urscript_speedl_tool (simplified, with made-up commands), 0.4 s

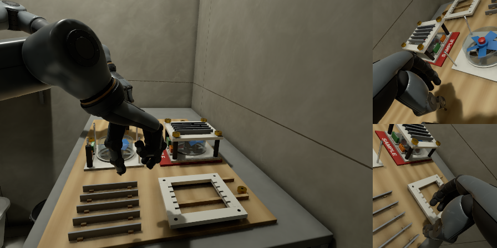R -84 204 370, 0 100 0, 76 0 65, 38, tips 17 20 124, 26 74 125, 6 74 124, -13 40 66. L -248 214 824, 0 100 -1, -95 0 32, 22, tips 17 -27 124, 25 -66 124, 6 -66 125, -13 -40 66. Base. Camera 1171, 2 31 95, 100 -7 0

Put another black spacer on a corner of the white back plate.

right: speedl(in_tool([0.000, 0.000, 0.000, 0.00, 0.00, 0.00]), a=5)
right: rq_move(155)
right: set_thumb([0.000, 0.000, 0.000])
right: set_index([0.000, 0.000, 0.000])
right: set_middle([0.000, 0.000, 0.000])
right: set_ring([0.000, 0.000, 0.000])
left: speedl(in_tool([-0.202, 0.055, 0.024, 0.00, -0.02, -0.14]), a=5)
left: rq_move(195)
left: set_thumb([0.000, 0.000, 0.000])
left: set_index([0.000, 0.000, 0.000])
left: set_middle([0.000, 0.000, 0.000])
left: set_ring([0.000, 0.000, 0.000])
set_base([0.000, 0.000, 0.000])
